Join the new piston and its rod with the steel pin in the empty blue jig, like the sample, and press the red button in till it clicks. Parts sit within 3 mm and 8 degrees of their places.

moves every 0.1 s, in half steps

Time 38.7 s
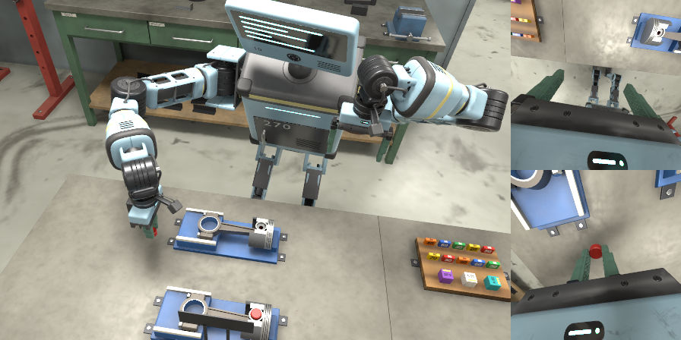C544 R444711408500600501485501401023e419656480 L568658429500600500403500525110e641628439

R608476507
R608478507
R609480506e539482466
R611480506e543478467
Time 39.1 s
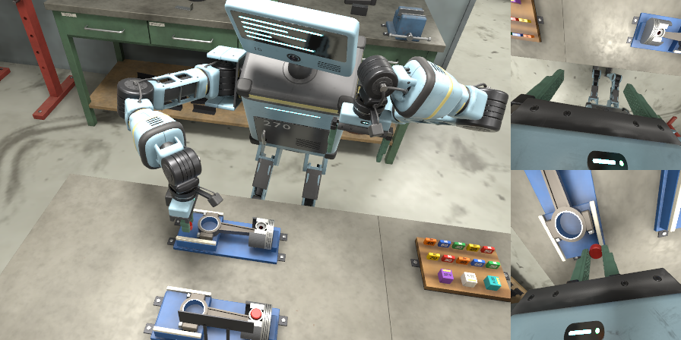C544 R468706410500600502485501401023e427652473 L568658429500600500403500525110e641628439

R609480506e548482464
R611480506e555480464
R609480506
R608482507
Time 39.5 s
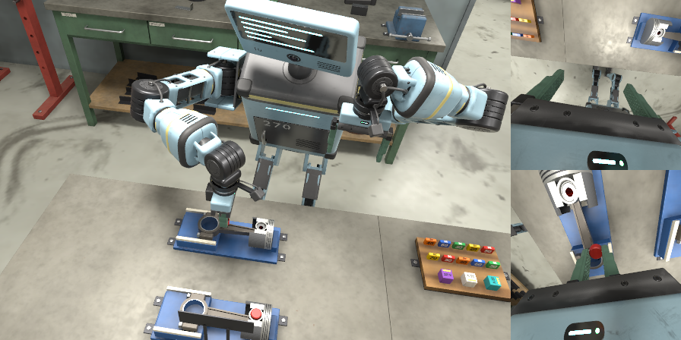C544 R492702411500600502485502401023e439648465 L568658429501600500403500525110e641628439

R607486507
R600494507
R570512504
R533530502
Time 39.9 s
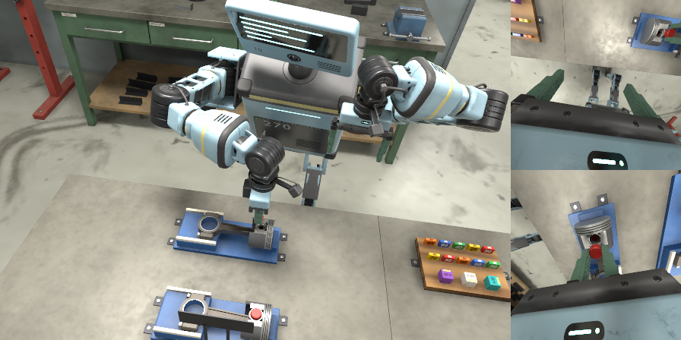C544 R512701412500600502485501401023e452647459 L569658429500600500403500525110e641628439

R510524501
hold
R500500500
hold
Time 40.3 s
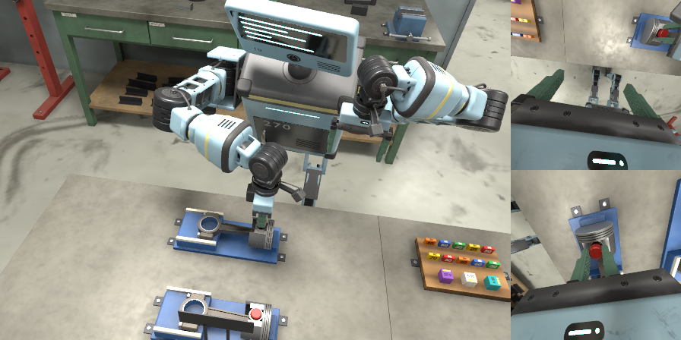C544 R514704413500600502485502401023e453648458 L568658429500600500403500525110e641628439

R498502499
R499508498
R499512498
R498508499
